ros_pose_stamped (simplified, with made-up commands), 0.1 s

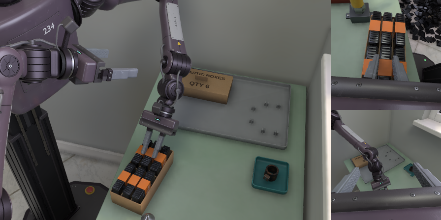R 327 65 478, 29 86 -42, 96 -26 13, 110. L 360 127 98, 11 -70 -70, -99 -15 0, 27. Base. Camera 832 -454 1052, -40 57 -72, 82 58 0
right_pose: {position: {x: 0.3270, y: 0.0646, z: 0.4781}, orientation: {x: -0.647, y: -0.541, z: -0.458, w: 0.282}}
right_gripper: {position: 0.1100}
left_pose: {position: {x: 0.3601, y: 0.1275, z: 0.0979}, orientation: {x: 0.700, y: -0.601, z: 0.293, w: 0.249}}
left_gripper: {position: 0.0267}
base: {forward: 0.0000, left: 0.0000, turn_left: 0.000}

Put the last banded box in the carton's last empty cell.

right_pose: {position: {x: 0.3271, y: 0.0646, z: 0.4781}, orientation: {x: -0.647, y: -0.541, z: -0.457, w: 0.282}}
left_pose: {position: {x: 0.3607, y: 0.1277, z: 0.0982}, orientation: {x: 0.701, y: -0.601, z: 0.292, w: 0.250}}
left_gripper: {position: 0.0417}
base: {forward: 0.0001, left: 0.0000, turn_left: 0.000}
